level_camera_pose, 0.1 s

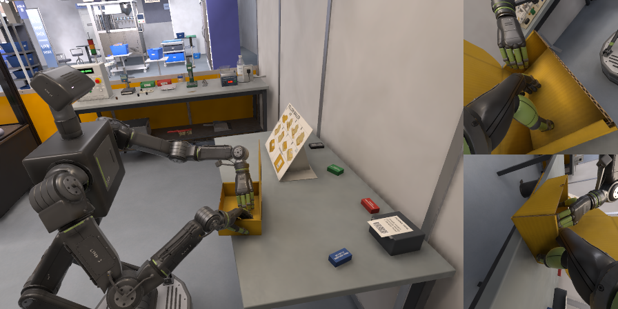R -2 723 731, 63 77 -4, 6 0 100, 6, tips 13 49 123, 21 69 124, 4 70 124, -12 70 121, -28 72 109. L -4 733 908, 11 99 -1, 7 0 100, 81, tips 14 1 124, 20 -97 124, 4 -94 125, -12 -95 122, -27 -92 108. Base. Camera 1530, -4 47 88, 100 8 0
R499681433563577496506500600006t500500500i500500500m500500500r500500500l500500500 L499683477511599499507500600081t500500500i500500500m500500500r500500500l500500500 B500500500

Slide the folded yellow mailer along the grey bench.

R499682433564577495506501600000t503513495i500497499m500498500r500499500 L498687478510599503507497600079t501498500i502504501l499497499
